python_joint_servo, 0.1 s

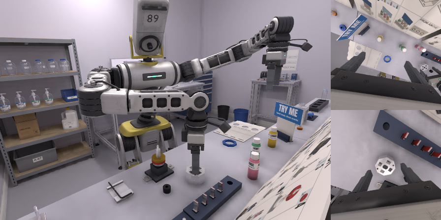R joints 85 18 -91 86 -95 87 19, 462 -34 66, 0 0 -100, 76 -64 0, 80. L joints 121 56 -102 84 -74 105 -131, 460 341 281, 0 0 -100, 34 -94 0, 110. Torso joints 423. Base. Camera 860 -354 394, -84 45 -28, 48 87 -4
right.servo_j([1.477, 0.313, -1.580, 1.506, -1.657, 1.525, 0.325])
right.gripper.move(0.080)
left.servo_j([2.115, 0.973, -1.785, 1.473, -1.292, 1.840, -2.293])
left.gripper.move(0.110)
torso.move(0.423)
base.move(0.000, 0.000, 0.000)

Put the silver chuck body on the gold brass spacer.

right.servo_j([1.458, 0.315, -1.592, 1.508, -1.674, 1.507, 0.327])
